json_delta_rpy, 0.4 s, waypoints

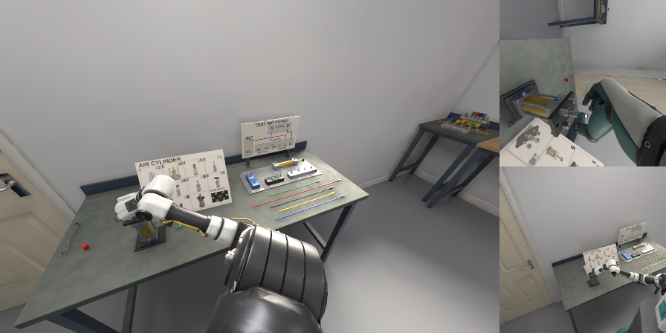R 545 -376 1063, 57 -42 -70, 59 81 0, 8, tips 18 30 106, 18 63 108, 6 43 74, -10 40 66, -22 39 59. Base. Head -74 35. Camera 15 -90 1564, 22 -79 -57, -96 -27 0

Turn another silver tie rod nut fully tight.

{"arm": {"position": {"x": -4.1, "y": -3.3, "z": -2.1}, "rotation": {"roll": 0.5, "pitch": 0.1, "yaw": 26.2}, "thumb": {"thumb_x": 0.1, "thumb_y": 0.0, "thumb_z": 0.0}, "index": {"index_x": -0.5, "index_y": -0.4, "index_z": -0.1}, "middle": {"middle_x": 0.0, "middle_y": 0.2, "middle_z": -0.6}, "little": {"little_x": 0.3, "little_y": 0.0, "little_z": -0.8}}, "base": {"forward": 0.1, "left": 0.0, "turn_left": 0.0}, "head": {"pan": 0.1, "tilt": 0.0}}
